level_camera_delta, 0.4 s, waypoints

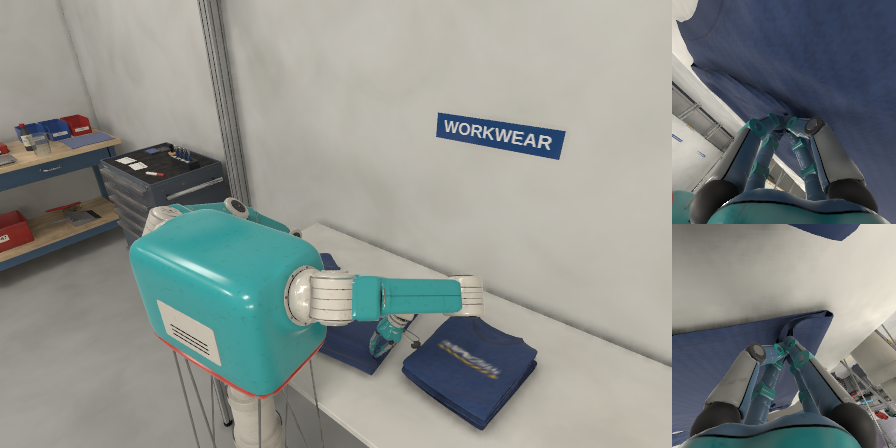R 90 978 947, -46 89 -7, -87 -46 -16, 0, tips 0 -2 121, 8 0 128, 0 11 127, -6 0 127. L -284 979 1294, -35 80 -49, 27 59 76, 2, tips 0 7 123, 5 0 123, 0 -9 125, -11 0 124. Base. Camera 1014, -2 48 88, 100 4 0

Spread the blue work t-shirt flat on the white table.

R502502504501500498500t500520485i457500465m500461466r540500467 L503501506509501494498t500476482i468500472m500535470r534500473
